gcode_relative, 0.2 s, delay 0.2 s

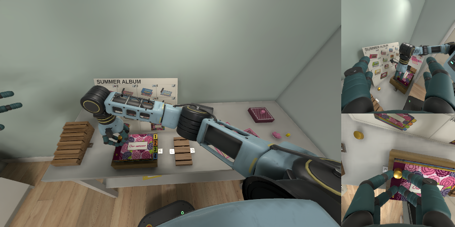R 448 91 90, -9 1 -100, -11 -99 0, 14, tips 18 -15 131, 19 15 131, -19 7 128, -19 -8 128. L 473 303 339, 22 -97 -15, -93 -25 26, 112, tips 19 66 131, 19 -66 131, -19 -66 131, -19 66 131. Base. Head -20 49. Camera 127 -25 566, 62 -23 -75, -34 -94 0

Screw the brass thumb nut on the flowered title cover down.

T1 G91 G1 X0.0 Y0.0 Z0.0 A0.0 B0.0 C0.0 S16.7
T1 M100 (thumb) -0.2 -4.5 0.9
T1 M100 (index) -1.0 7.7 2.3
T1 M100 (middle) 0.0 -0.2 -0.5
T1 M100 (ring) 0.0 0.2 -0.5
